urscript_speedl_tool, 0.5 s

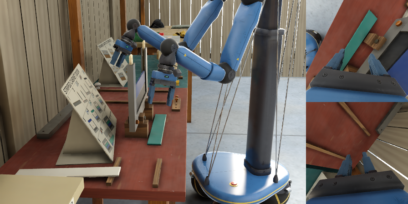R -207 371 1878, -45 88 -17, -60 -44 -67, 34. L 22 434 1380, -19 97 -17, -92 -23 -30, 73. Base. Camera 555, 0 30 95, 100 1 0

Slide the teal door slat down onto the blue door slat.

speedl(in_tool([-0.124, -0.117, 0.014, -0.10, -0.22, -0.36]), a=5) # right
rq_move(163) # right
speedl(in_tool([-0.011, 0.000, 0.053, 0.11, 0.72, 0.76]), a=5) # left
rq_move(56) # left
set_base([0.000, 0.000, 0.000])
